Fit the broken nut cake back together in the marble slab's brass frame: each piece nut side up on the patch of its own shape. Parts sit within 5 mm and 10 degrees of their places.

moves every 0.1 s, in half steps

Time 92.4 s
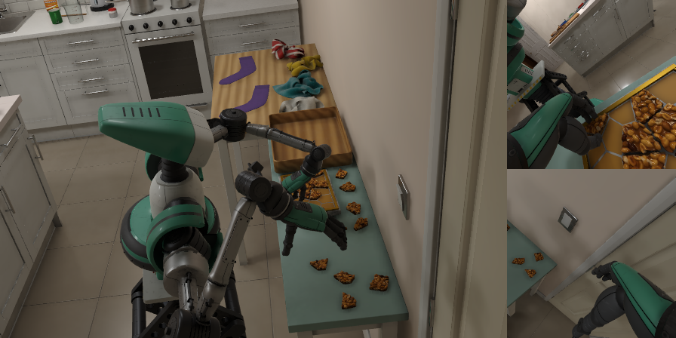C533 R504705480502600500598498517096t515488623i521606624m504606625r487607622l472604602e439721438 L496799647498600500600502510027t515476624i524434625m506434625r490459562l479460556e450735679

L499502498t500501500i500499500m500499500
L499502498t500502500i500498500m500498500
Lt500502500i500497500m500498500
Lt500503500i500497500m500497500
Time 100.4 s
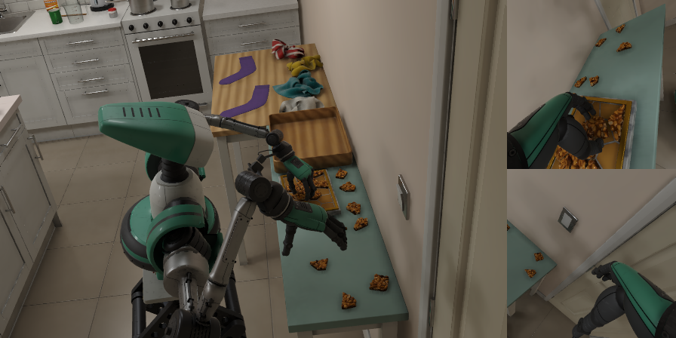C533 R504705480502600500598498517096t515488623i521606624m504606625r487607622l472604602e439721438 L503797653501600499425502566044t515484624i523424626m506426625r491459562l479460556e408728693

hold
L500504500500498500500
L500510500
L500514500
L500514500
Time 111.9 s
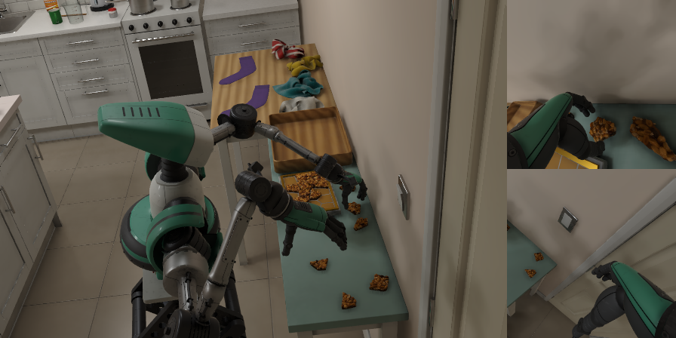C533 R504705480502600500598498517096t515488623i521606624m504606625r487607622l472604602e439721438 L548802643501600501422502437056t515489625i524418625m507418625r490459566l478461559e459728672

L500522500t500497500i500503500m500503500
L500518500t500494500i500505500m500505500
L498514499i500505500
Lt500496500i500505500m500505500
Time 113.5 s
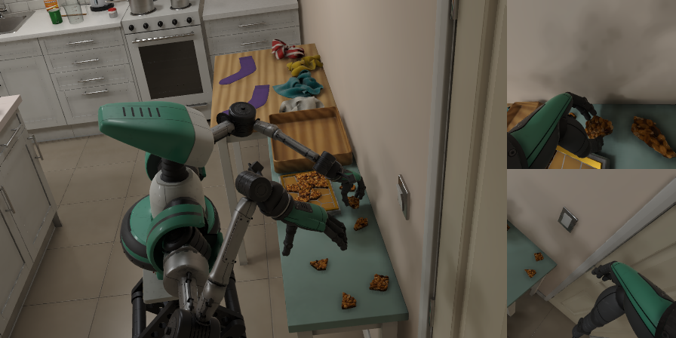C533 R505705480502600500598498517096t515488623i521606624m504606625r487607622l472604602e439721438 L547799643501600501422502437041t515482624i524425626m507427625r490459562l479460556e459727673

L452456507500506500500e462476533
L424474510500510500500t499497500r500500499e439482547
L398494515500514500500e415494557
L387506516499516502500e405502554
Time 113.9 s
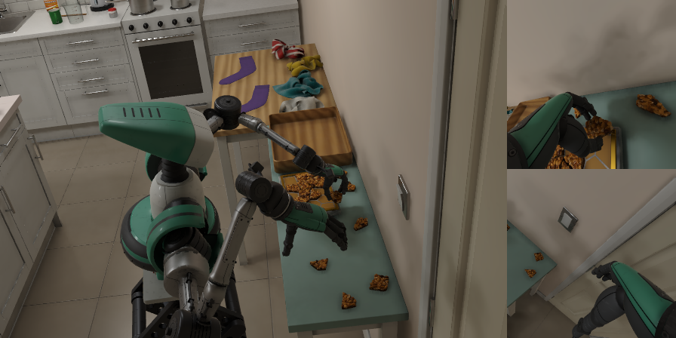C533 R505705480502600500598498517096t515488623i521606624m504606625r487607622l472604602e440721438 L533793645502600502418502443040t514481624i524426626m507427625r490459562l479460556e446724682

L397510512499514502500t501496499i499504499m500502500e411504543
L418512510499512502500
L448512506499508502500
L474510503
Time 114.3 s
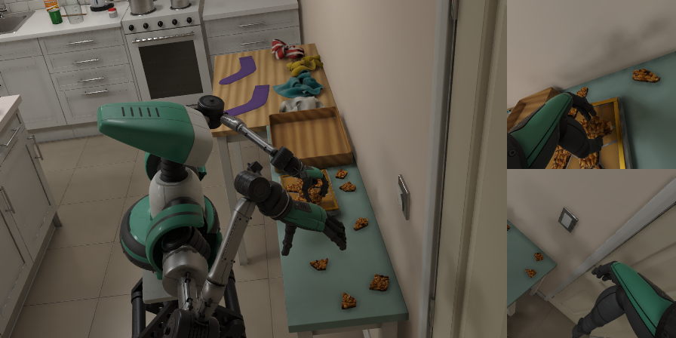C533 R504705480502600500598498517096t515488623i521606624m504606625r487607622l472604602e439721438 L515796647502600501413502450039t515481624i523427625m507428625r490459561l479460556e431725689

L491504502
hold
L500500500
hold
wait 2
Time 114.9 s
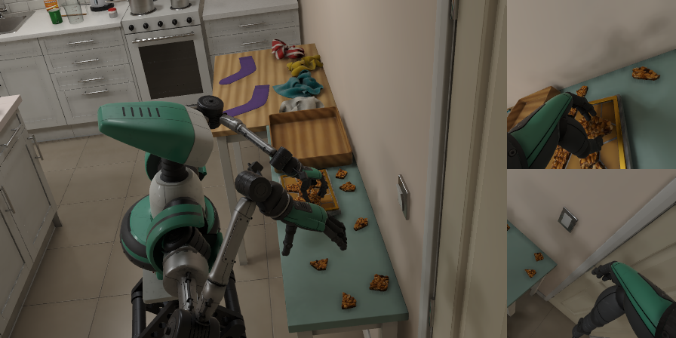C533 R504705480502600500598498517096t515488623i521606624m504606625r487607622l472604602e439721438 L514796647501600501413501450039t515481624i523427625m507428625r490459561l479460556e430725689

L501506498
L499512498500502500500
L498514499
L498514501
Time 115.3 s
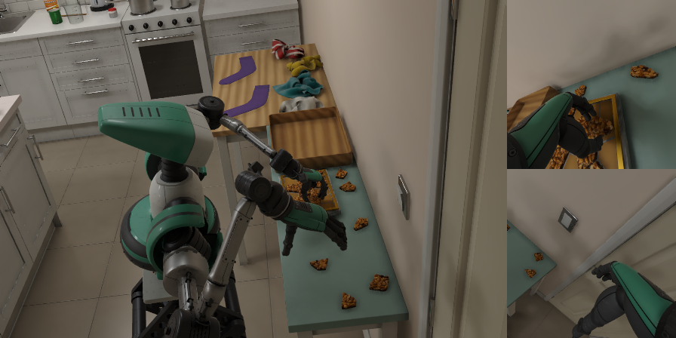C533 R504705480502600500598498517096t515488623i521606624m504606625r487607622l472604602e439721438 L514798647501600501413501451039t515481624i523427625m507428625r490459561l479460556e430726689

L498514499
L500512500t500497500i500502500
L500508500t500499500i500501500
L498506501t500501500i500499500m500499500
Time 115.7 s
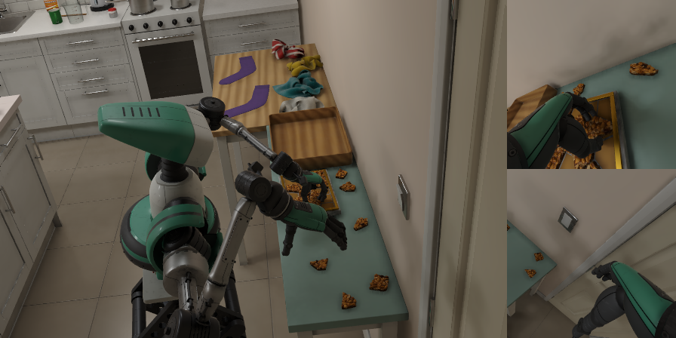C533 R504705480502600500598498517096t515488623i521606624m504606625r487607622l472604602e439721438 L514801647501600501413501451039t515481624i524427625m507428625r490459561l479460556e431727689

Lt500502500i500499500m500498500
Lt500502500i500498500m500497500
Lt500503500i500497500m500497500
Lt500504500i500495500m500494500r500500501
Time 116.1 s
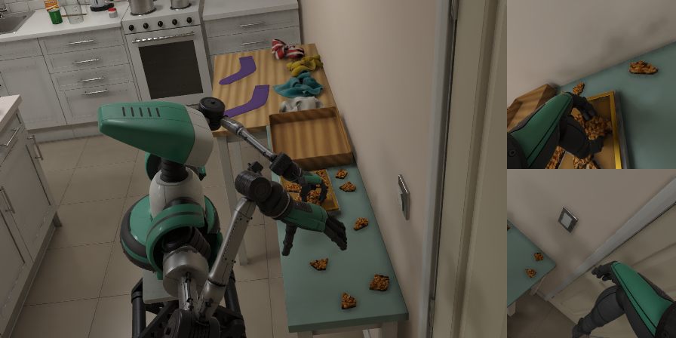C533 R504705480502600500598498517096t515488623i521606624m504606625r487607622l472604602e439721438 L514801647501600501413501451044t514484624i524425625m507425625r490459561l479460556e430727689

Lr500500502l500500502
Li500497500
Lr500500502
Lt501500500r500500502l500500501
L500498500
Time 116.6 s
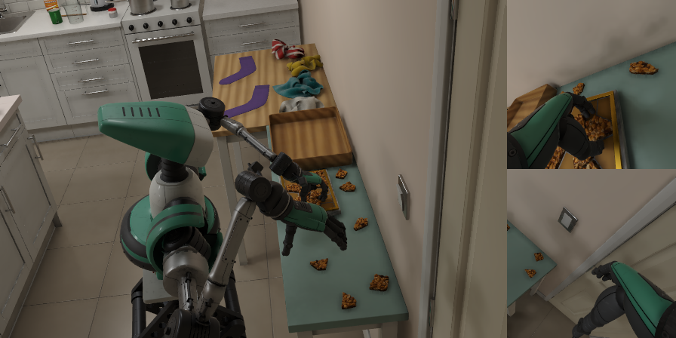C533 R504705480502600500598498517096t515488623i521606624m504606625r487607622l472604602e439721438 L514801647501600501413501451051t514487624i524420625m507420625r490459564l478460558e430727689

L500486500r500500502l500501501
L502474501
L505466504
L512466510500498500500t500502500i500497500m500497500l501500501
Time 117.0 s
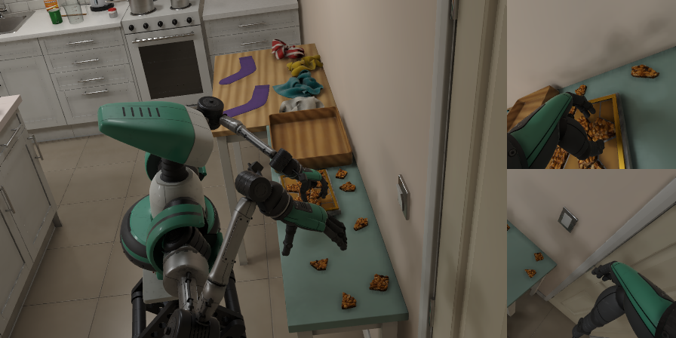C533 R504705480502600500598498517096t515488623i521606624m504606625r487607622l472604602e439721438 L514797647501600501413501451051t515487624i524420625m507420625r490459566l478461559e430726690

L532474526500496500500
L554484543500494500500i500498500e523488492
L575494559500492500500e534488489
L588500569501490498500e542494485
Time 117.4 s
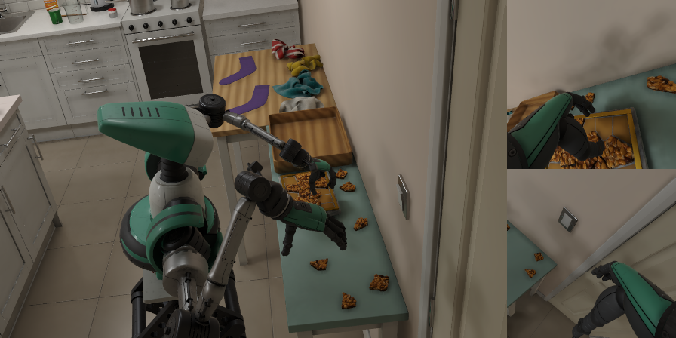C533 R504705480502600500598498517096t515488623i521606624m504606625r487607622l472604602e439721438 L524793655501600501415501447056t515488624i524418625m507418625r490459566l479461560e434723688

L592512572501490498500e552504479
L586518570501490498500e550504477
L570526560501492498500
L554524545501494498500
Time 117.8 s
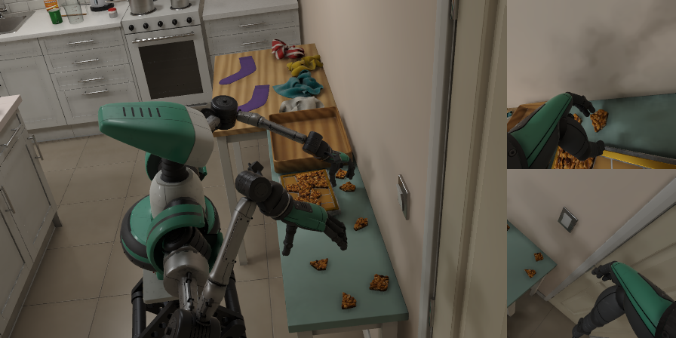C533 R505705480502600500598498517096t515488623i521606624m504606625r487607622l472604602e439721438 L540796668501600501418501442056t515488624i524418625m507418625r490459566l479461560e444724684

L532524526
L517518513
L505510504
hold
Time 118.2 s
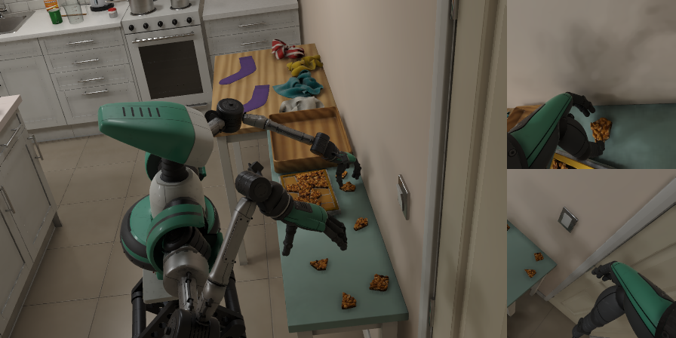C533 R504705480502600500598498517096t515488623i521606624m504606625r487607622l472604602e439721438 L547800673501600501419501441056t515488624i524418625m507418625r490459566l479461560e448726681

hold
hold
hold
L500508500500498500500
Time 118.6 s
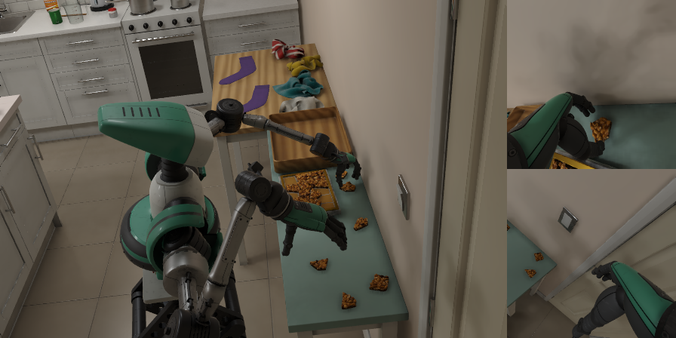C533 R504705480502600500598498517096t515488623i521606624m504606625r487607622l472604602e439721438 L547800673501600501420502441056t515488624i524418625m507418625r490459566l479461560e448726681

L498516499
L498522499
L499524502t500496500i500503500m500503500
L500520500t500494500i500505500m500505500
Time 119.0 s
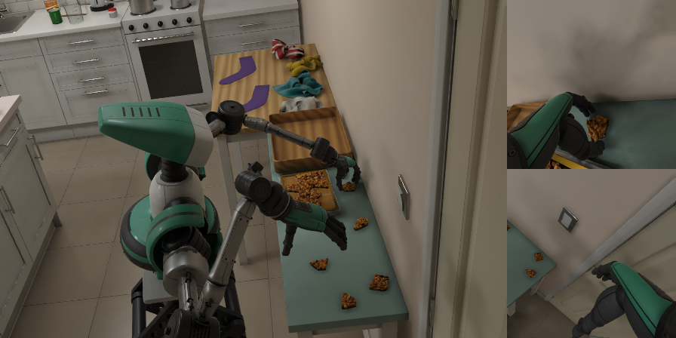C533 R504705480502600500598498517096t515488623i521606624m504606625r487607622l472604602e439721438 L546805673501600501420502440055t515488624i524418625m507418625r490459566l479461560e448728681

L500514500i500505500
Lt500496500i500505500m500505500
Lt500496500i500505500m500505500
Li500505500
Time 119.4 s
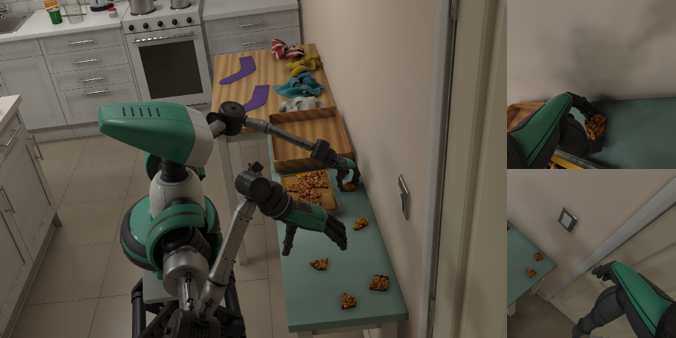C533 R504705480502600500598498517096t515488623i521606624m504606625r487607622l472604602e439721438 L547806673501600501420502440043t515483624i524425625m507424625r490459566l479461560e449729681

Lt500501500i500505500m500499500
Lt500497500i500501500m500501500r500500499l500500499
Lr500500497l500500498
Lt501494500m499503500l500500497
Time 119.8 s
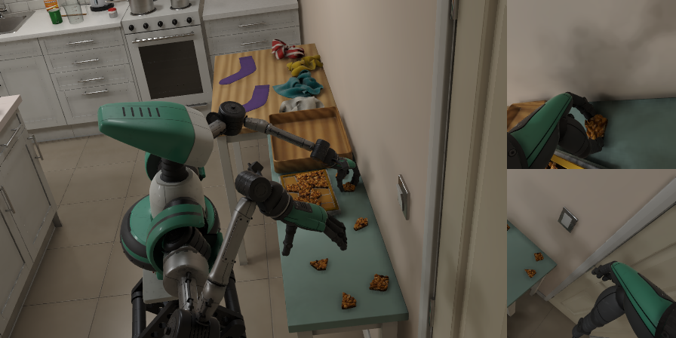C533 R504705480502600500598498517096t515488623i521606624m504606625r487607622l472604602e439721438 L547806673501600501420502440043t515483624i524426626m507424625r490459564l479461558e449729681

Li500502500r500500497
L500496500l500500498
L500480500i500503499m500503499
L500460500t500497499
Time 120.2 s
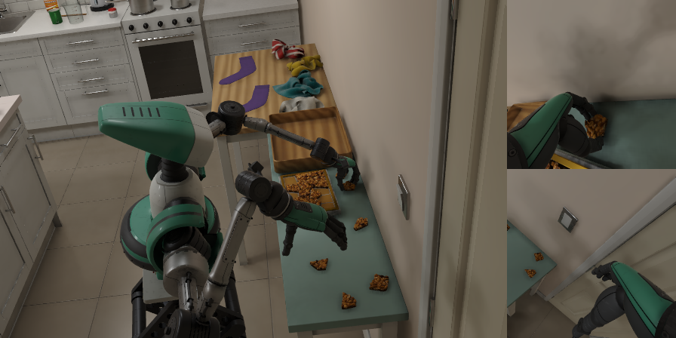C533 R505705480502600500598498517096t515488623i521606624m504606625r487607622l472604602e439721438 L547804673501600501420502440041t515482625i524427625m506425625r490459562l479461556e448728681

L498444499500504500500
L495442496500510500500e485474510
L490456491500524500500
L485474487500538500500
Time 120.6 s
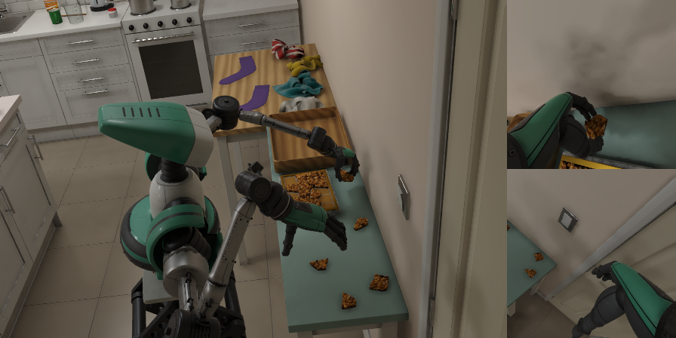C533 R504705480502600500598498517096t515488623i521606624m504606625r487607622l472604602e439721438 L545794672501600501413502450040t515482624i524427625m506426625r490459562l479461556e445724683

L480488484500552500500
L476494481500564500500
L475496478500570500500
L476498476499570498500
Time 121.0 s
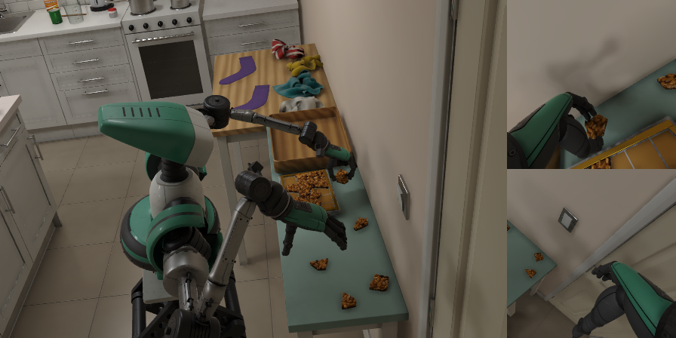C533 R504705480502600500598498517096t515488623i521606624m504606625r487607622l472604602e439721438 L540793668501600501400501494040t515481624i524427625m506426625r490459562l479461556e436724687

L476500476499570498500
L475500478500570500500e488506505
L475500478500572500500e498506501
L475500478500572500500e502510499
